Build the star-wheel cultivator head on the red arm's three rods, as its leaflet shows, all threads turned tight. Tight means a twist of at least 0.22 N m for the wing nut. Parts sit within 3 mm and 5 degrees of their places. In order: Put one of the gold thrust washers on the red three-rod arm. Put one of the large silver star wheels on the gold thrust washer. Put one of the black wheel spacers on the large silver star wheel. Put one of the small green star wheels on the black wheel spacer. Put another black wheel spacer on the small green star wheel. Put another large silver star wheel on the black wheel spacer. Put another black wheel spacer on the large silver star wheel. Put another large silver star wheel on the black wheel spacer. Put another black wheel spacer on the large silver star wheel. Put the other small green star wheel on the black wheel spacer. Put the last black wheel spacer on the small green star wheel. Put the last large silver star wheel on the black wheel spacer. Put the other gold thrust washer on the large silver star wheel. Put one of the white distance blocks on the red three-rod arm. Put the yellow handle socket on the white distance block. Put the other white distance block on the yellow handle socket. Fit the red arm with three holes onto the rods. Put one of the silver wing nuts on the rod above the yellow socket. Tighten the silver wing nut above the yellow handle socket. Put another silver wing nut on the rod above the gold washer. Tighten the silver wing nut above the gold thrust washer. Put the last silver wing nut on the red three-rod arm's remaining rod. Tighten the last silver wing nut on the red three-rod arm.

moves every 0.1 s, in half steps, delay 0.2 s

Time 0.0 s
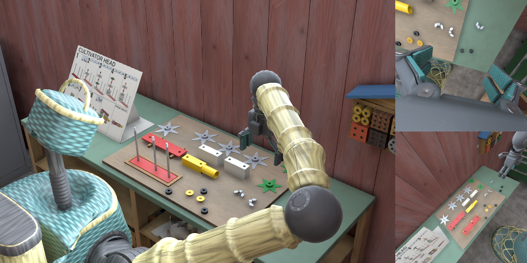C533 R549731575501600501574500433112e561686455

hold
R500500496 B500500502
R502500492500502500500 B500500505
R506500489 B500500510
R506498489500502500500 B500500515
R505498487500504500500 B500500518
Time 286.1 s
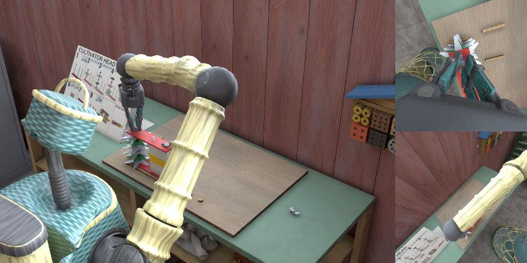C533 R443753658500600500598500519013e513668564

R500500500498616499500e433448473
R501498498499614497500
R501498498501588498500e441462478
R500498500500558500500
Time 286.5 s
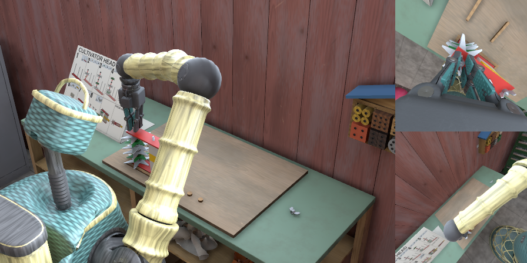C533 R443753658500600500582500443013e499658559

R502500501500542500500
R502500501500540500500
R499500497500540500500
R498500499500542500500e468486492
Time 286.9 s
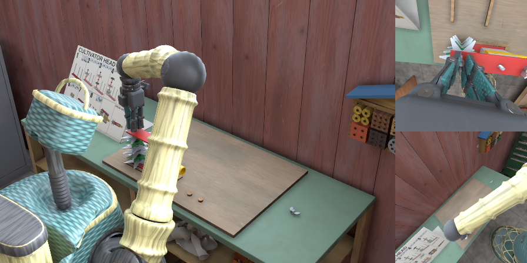C533 R443753658500600500555500416013e491654556

R500500500499568497500
R500500500499598497500e416472483
R498498499501614498500
R500498500500614500532e401478482
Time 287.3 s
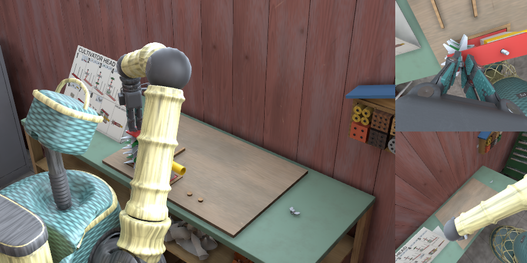C533 R443753658500600500506500400013e479649554

R502500501500574500500
R500500500500526500500
R503500499500504500500
hold
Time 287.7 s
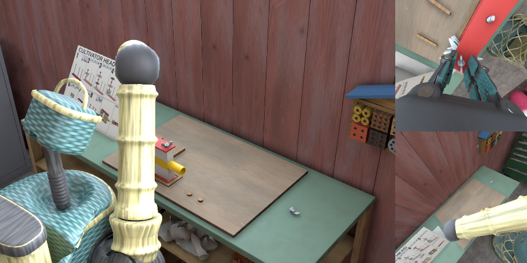C533 R443753658500600500452500412045e465646551

hold
R497500501500494500500
R500500500500460500500
R500500500500420500500e573514512
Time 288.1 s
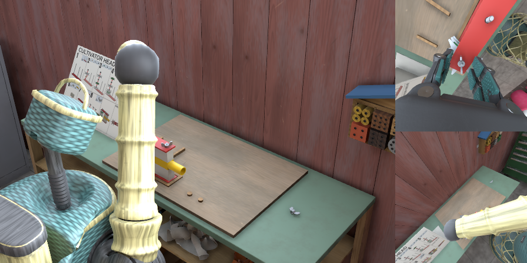C533 R443753658500600500453500412045e465646551

R500500500500402500500
R502500501500398500500e592526519
R498500499500396500500
R500500500499396502500
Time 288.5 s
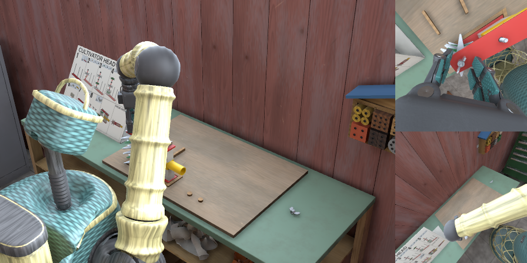C533 R443753658500600500519500402045e482650554

R500500500499398502500e583540523
R498500499501398503500
R500500500501396503500e574546523
R498500499500396500500e567550527
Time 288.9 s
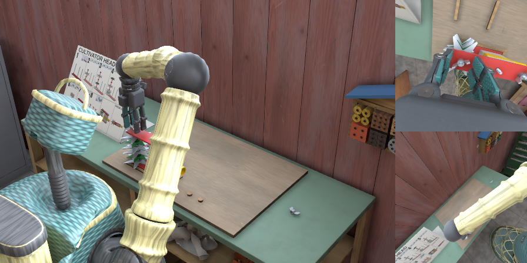C533 R443753658500600500583500444045e500658559

R497500501500398500500
R500500500500398500496e555550525
R500500500500398500500
R500502500499402502500e546552524
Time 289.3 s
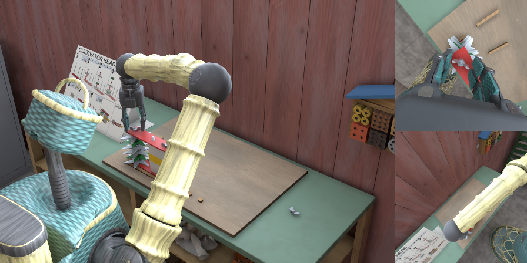C533 R443753658500600500598500519045e513669564

R498502499499436502500
R500500500500476500500
R498498499
hold
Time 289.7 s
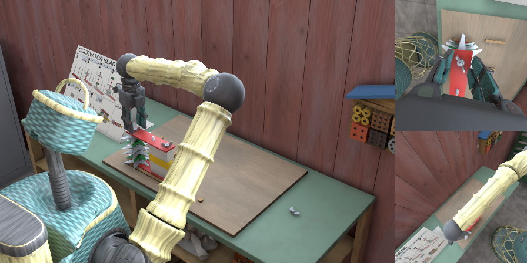C533 R443753658500600500578500562041e520676568

hold
hold
hold
hold
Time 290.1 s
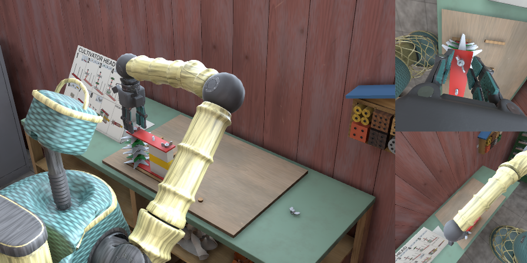C533 R443753658500600500578500562041e519676568

hold
R500500500500504500472
R500500500500514500500
R498500499500552500500e481476490
R500500500500592500500
R500500500500612500500e446446474
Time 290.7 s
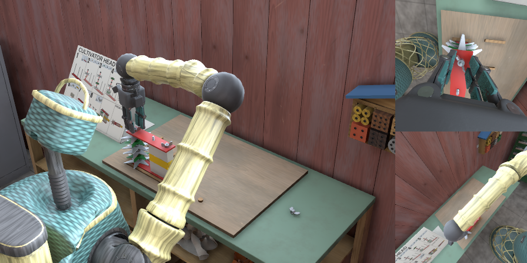C533 R443753658500600500584500554014e517673566

R498498499499614497500e439446474
R500498500499600497500
R500498500500582500500e449460480
R500498500500574500500
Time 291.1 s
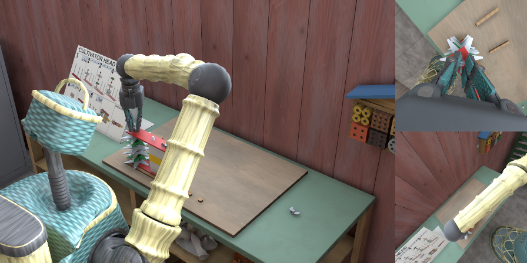C533 R443753658500600500597500477014e505662561

R500498500500572500497e450470483
R500498500499572497500
R500498500499572497500e448472484
R500498500501556498504
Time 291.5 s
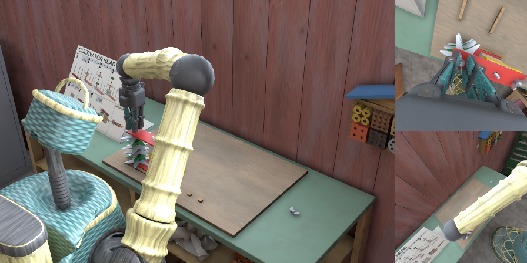C533 R443753658499600500571500429017e494655557

R500500500500538500504
R500500500500530500500
R500498500501528498500
R500498500501528498500
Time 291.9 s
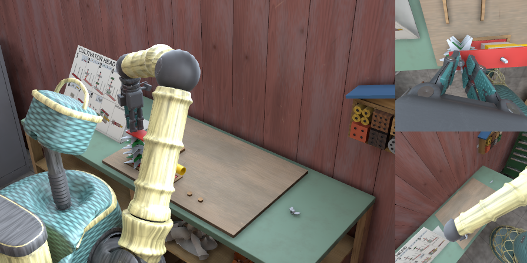C533 R443753658499600500541500409019e488652556

R500500500500526500490
R500500500500518500500
hold
R500500500500498500500
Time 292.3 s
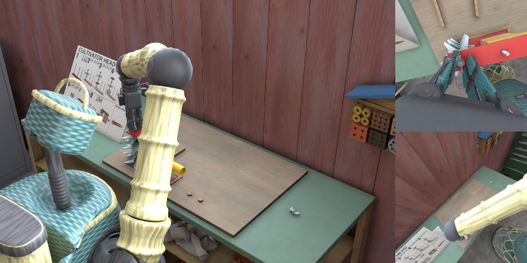C533 R443753658500600500527500404020e484650555

hold
hold
hold
hold
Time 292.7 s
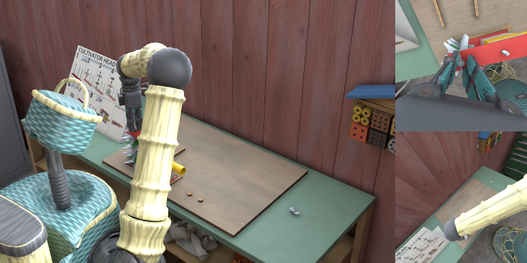C533 R443753658500600500529500404018e485651555

R500500500500506500510
R500500500500506500507
hold
hold
hold
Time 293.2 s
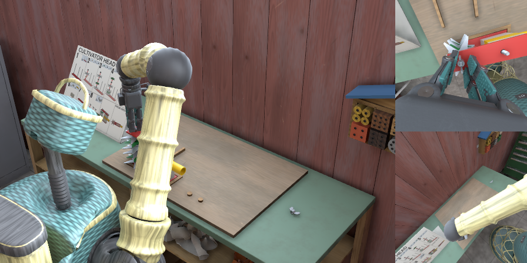C533 R443753658500600500527500404026e484651555

hold
R504472497500496500500
R515446492500490500503
R546442477500468500500e560494464
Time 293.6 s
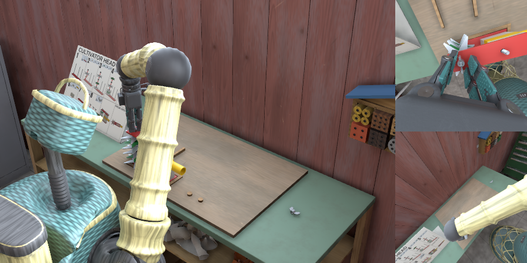C533 R443751658500600500528500404025e484650554

R577458461500446500500e600506456
R602484452499434502500e621516451
R608504446499428502504e626528449
R606512445500426500500e626536449
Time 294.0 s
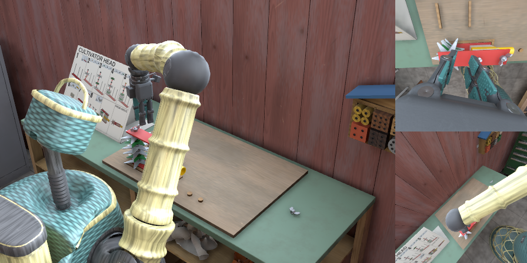C533 R458742651499600500559501419028e503651544

R605514447498426499500e620542448
R605518447498426499500e616548448
R605524447500426500505e611556443
R604530449500426500500e605562442
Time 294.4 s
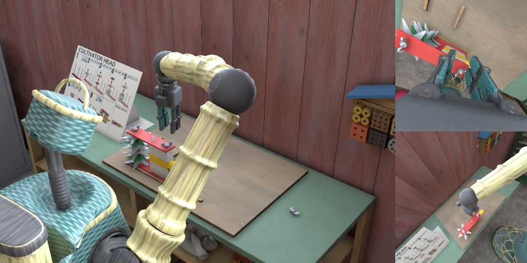C533 R482746639500600500593500463032e530660532

R602536448498426499500e600566444
R601540450498426499500e592568442
R600540449500426500504e585570438
R600538449500426500500e578572435
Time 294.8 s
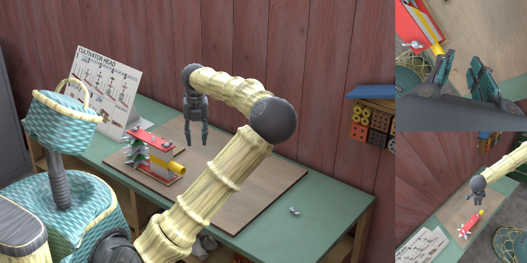C533 R505753628499600500598501519037e552674519

R601538450500426500500e570574435
R600540451498426499500e562574433
R599540450500426500505e554572431
R600540449500426500500e548570430
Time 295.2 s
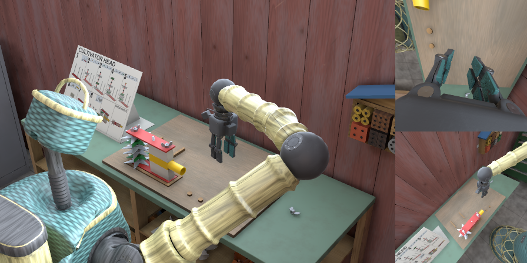C533 R527762616499600500573501568042e568691504

R601538450501426498500e541568431
R600538451501426498500e534568432
R600540451498426499504e530568434
R600538451500426500500
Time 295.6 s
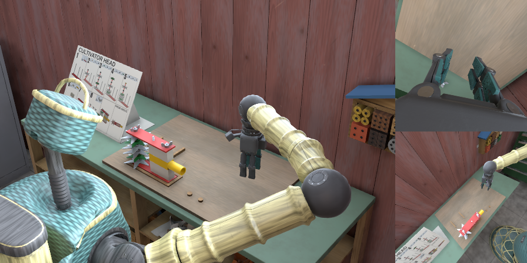C533 R549771605499600500525500597047e578706488

R600538451500426500500
R599538450501428498500
R592538454501432498503e510552447
R573536464501446498500e508544464
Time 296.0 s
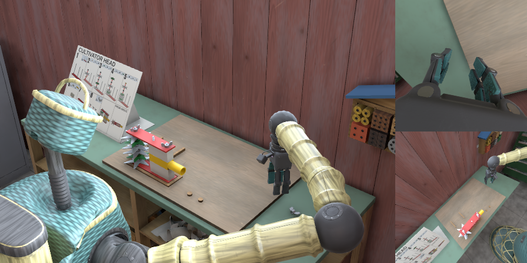C533 R572779594499600500471500596051e582719474

R552532475498462499500
R523518490499480497500
R504504497
hold
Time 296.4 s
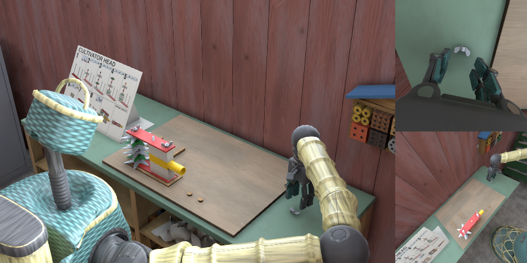C533 R584786588500600500443500582054e583726468

R499498502500500500500
hold
hold
hold
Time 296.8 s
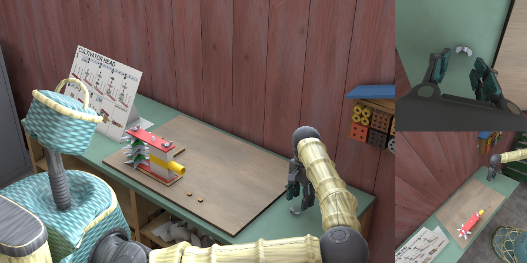C533 R584786588500600500443500582054e583726468

hold
hold
R497498501
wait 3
R496516500
R496534500
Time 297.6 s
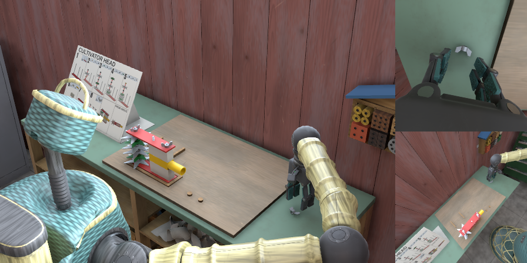C533 R584786588500600500443500582054e583726468

R496538500
R497532501
R498518499
hold
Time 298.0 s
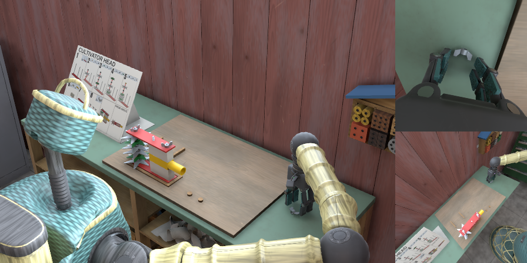C533 R583793588500600500443500582054e584728468

hold
hold
R499500502
R499504502
R500508500
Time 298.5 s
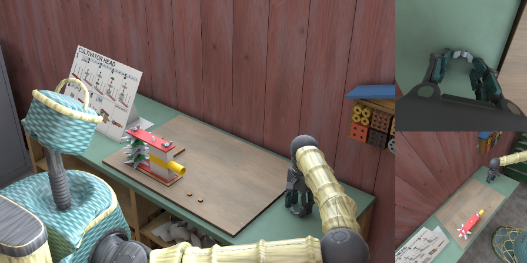C533 R583794588500600500443500582054e584728468

R498510499
R500500500
hold
hold
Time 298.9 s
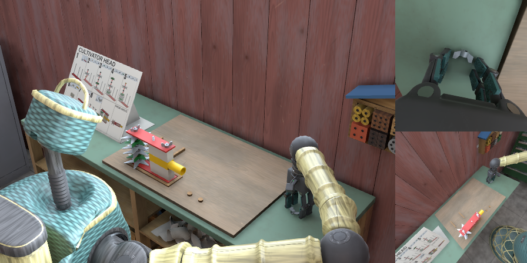C533 R583795588500600500443500582054e584728468

hold
R497500501
hold
R498500499500500500482
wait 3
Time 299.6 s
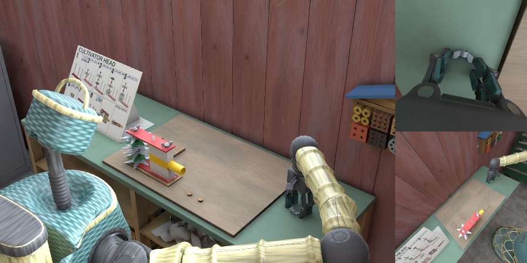C533 R583795588500600500443500582047e584728468

hold
R499502502500500500496
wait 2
R496472503
R490444506503502495500
R462434521516506474500
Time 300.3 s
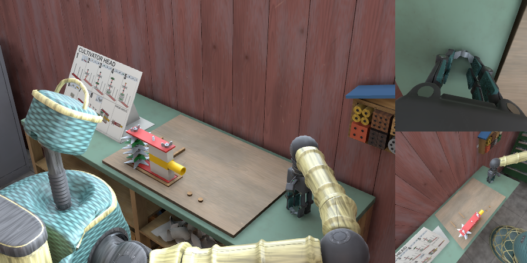C533 R583794588500600500443500582038e584727468

R432442534529512454500e489470494
R414466543534516441500e493466517
R409490547536516436500e493454553
R414500547534514436500e491448590
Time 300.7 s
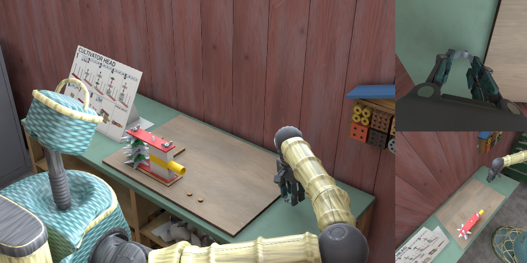C533 R573781593525596514449501586038e582720469

R419500543529514441500e488446621
R426500538526514446500e483452638
R434500535522512450500e482474649
R440502532520512454500e474482656
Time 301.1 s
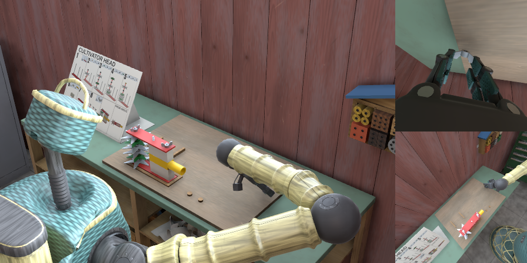C533 R555781603566569529459501591038e579709493

R448508527516510461500e460472648
R457520521511508470500e451466630
R476520512506506480500e459472591
R491512504
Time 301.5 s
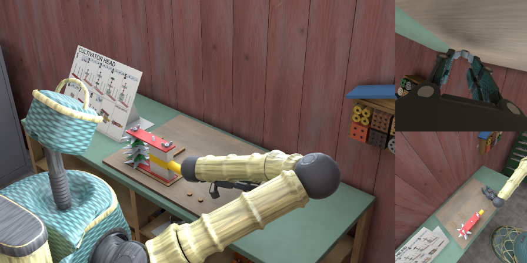C533 R542782609586540531467500594038e571703524

hold
R501498498500500500500
hold
hold
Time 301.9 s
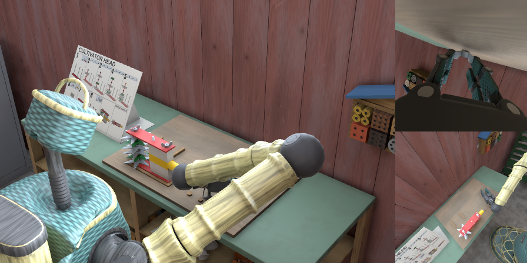C533 R540785610589534530469500595038e568702529

R500502500
R500506500e490488506
R499508502e483478511
R497506501e483476511
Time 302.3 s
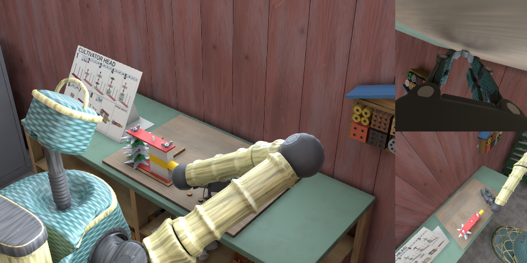C533 R540785610589534530468500595038e568701530

R498506499e484478509
Re485478508
R500504500e485478508
R500504500e482478509
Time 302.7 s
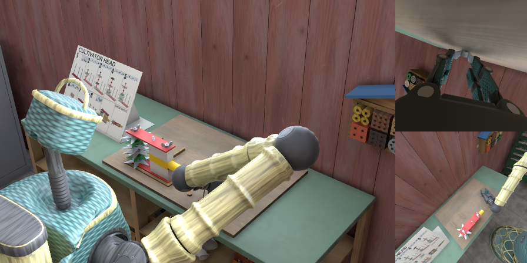C533 R540787610589534530468500595038e564696532

R500500500e503502499
hold
hold
hold
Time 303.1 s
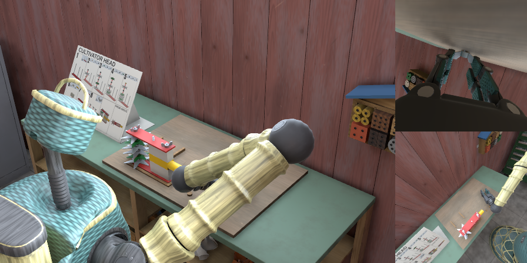C533 R540787610589534530468500595039e563695533

hold
hold
R500498500500500500515
hold
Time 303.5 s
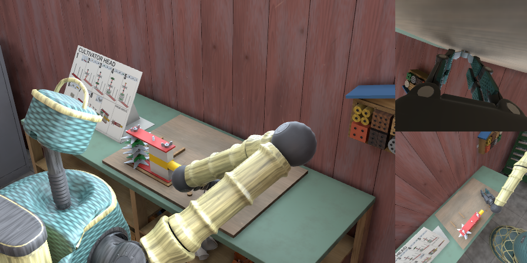C533 R540787610589534530468500595039e563695533

hold
hold
hold
R498500499
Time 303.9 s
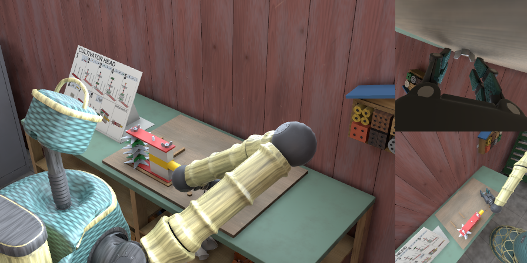C533 R540787610589534530468500595054e563695532

hold
hold
hold
R500476500497508505500e474458493
